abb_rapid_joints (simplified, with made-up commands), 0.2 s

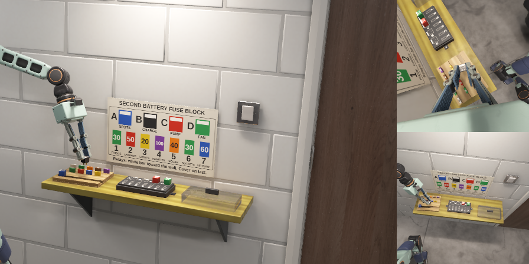R joints -24 79 -78 117 -110 -51 35, 329 -334 843, -23 -39 -89, -87 49 1, 20. Torso joints 350. Base. Camera -1355 -839 1355, 97 6 -23, 8 -100 6
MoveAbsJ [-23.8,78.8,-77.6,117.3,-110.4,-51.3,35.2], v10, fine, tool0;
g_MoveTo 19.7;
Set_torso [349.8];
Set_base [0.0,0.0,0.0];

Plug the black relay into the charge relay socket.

MoveAbsJ [-21.7,75.6,-75.5,119.6,-105.5,-44.6,20.2], v100, fine, tool0;
g_MoveTo 0.0;
Set_base [0.0,0.1,0.0];
